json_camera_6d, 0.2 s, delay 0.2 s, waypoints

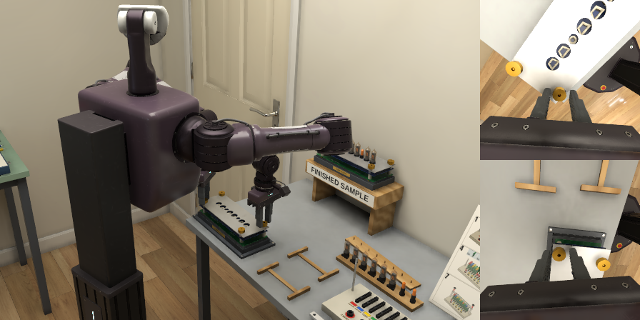R 76 197 1599, -1 91 42, -69 30 -66, 31. L -125 134 1734, -1 91 42, -32 39 -86, 31. Base. Camera 1741, 1 -91 -42
{"right": {"position": [0.076, 0.197, 1.599], "rotation": [0.723, 0.296, -0.624, -0.691, 0.297, -0.660], "gripper": 0.031}, "left": {"position": [-0.125, 0.134, 1.734], "rotation": [0.946, 0.144, -0.289, -0.323, 0.394, -0.860], "gripper": 0.031}, "base": [0.000, 0.000, 0.000]}

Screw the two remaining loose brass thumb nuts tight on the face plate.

{"right": {"position": [0.076, 0.197, 1.600], "rotation": [0.998, -0.021, 0.064, 0.067, 0.417, -0.907], "gripper": 0.031}, "left": {"position": [-0.125, 0.134, 1.733], "rotation": [0.849, -0.213, 0.483, 0.528, 0.362, -0.768], "gripper": 0.031}, "base": [0.000, 0.000, 0.000]}
